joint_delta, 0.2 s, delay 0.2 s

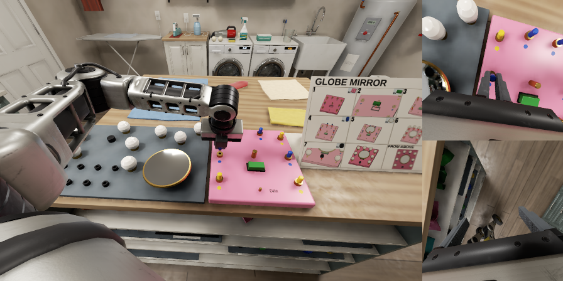R joints 123 110 -118 137 -103 95 -121, 273 -402 1016, 15 -8 -98, -50 -87 0, 110. L joints 83 45 -92 114 63 -88 95, 458 188 982, 31 15 -94, 42 -91 0, 12. Torso joints 472. Base. Head 28 43. Camera 113 39 1351, 65 34 -68, 47 -88 0

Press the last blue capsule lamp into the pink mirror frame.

L494500497501493504502488 B500500500
